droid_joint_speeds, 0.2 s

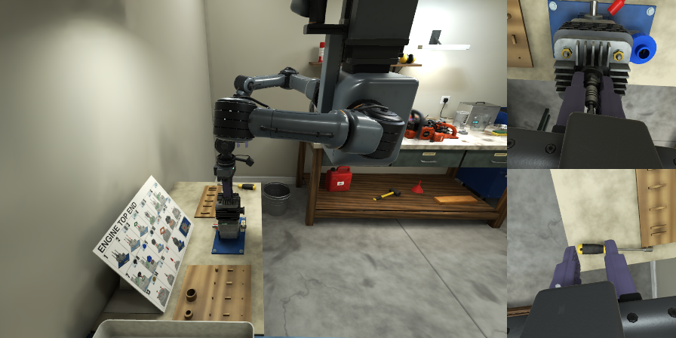R joints 98 74 -97 118 -79 13 46, 399 -326 301, -1 26 -97, 100 0 -1, 30. L joints 98 9 -108 96 -72 6 169, 439 1 234, 0 0 -100, -13 -99 0, 18. Torso joints 723. Base. Camera 326 835 772, 1 -89 -46, -100 -2 0

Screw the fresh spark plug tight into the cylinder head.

[0.00, 0.00, 0.00, 0.00, 0.00, 0.00, 0.00, 0.68, 0.01, 0.00, -0.01, 0.00, 0.01, 0.00, -0.07, 0.90, 0.000, 0.000, 0.000, 0.00]
